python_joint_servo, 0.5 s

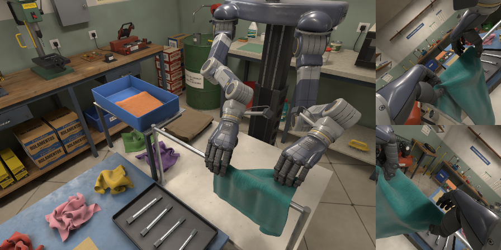R joints -32 73 -45 30 10 -54 43, 650 238 332, 23 8 -97, 92 31 24, 54, tips 15 12 124, 21 81 125, 4 81 126, -12 82 121, -28 84 109. L joints 37 37 -3 87 41 -78 -37, 589 391 345, 36 -7 -93, -91 19 -37, 0, tips 17 -41 123, 21 -58 125, 4 -53 126, -12 -50 120, -28 -51 109. Torso joints 722. Base. Camera 1056 517 845, -55 -59 -58, -71 71 -5
right.servo_j([-0.554, 1.282, -0.778, 0.526, 0.179, -0.948, 0.749])
right.gripper.move(0.054)
right.move_thumb(0.015, 0.012, 0.124)
right.move_index(0.021, 0.081, 0.125)
right.move_middle(0.004, 0.081, 0.126)
right.move_ring(-0.012, 0.082, 0.121)
right.move_little(-0.028, 0.084, 0.109)
left.servo_j([0.652, 0.649, -0.060, 1.522, 0.709, -1.357, -0.642])
left.gripper.move(0.000)
left.move_thumb(0.017, -0.041, 0.123)
left.move_index(0.021, -0.058, 0.125)
left.move_middle(0.004, -0.053, 0.126)
left.move_ring(-0.012, -0.050, 0.120)
left.move_little(-0.028, -0.051, 0.109)
torso.move(0.722)
base.move(0.000, 0.000, 0.000)

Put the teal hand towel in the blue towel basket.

right.gripper.move(0.036)
right.move_thumb(0.015, 0.020, 0.124)
right.move_index(0.021, 0.071, 0.126)
right.move_middle(0.004, 0.070, 0.126)
right.move_ring(-0.012, 0.072, 0.122)
right.move_little(-0.028, 0.072, 0.109)
left.move_thumb(0.018, -0.065, 0.112)
left.move_index(0.020, -0.043, 0.119)
left.move_middle(0.004, -0.043, 0.121)
left.move_little(-0.027, -0.051, 0.109)
